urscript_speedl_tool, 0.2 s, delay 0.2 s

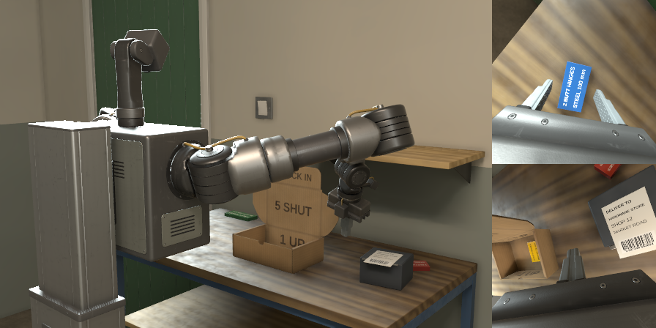R 281 459 1573, 1 91 40, 72 28 -64, 0. L -219 541 2043, 6 95 30, 97 0 -22, 79. Base. Camera 598, 0 17 99, 100 1 0

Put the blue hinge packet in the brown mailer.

speedl(in_tool([0.000, 0.000, 0.000, 0.00, 0.00, 0.00]), a=5) # right
rq_move(255) # right
speedl(in_tool([-0.017, 0.000, 0.064, 0.02, -0.01, -0.04]), a=5) # left
rq_move(97) # left
set_base([0.000, 0.000, 0.00])
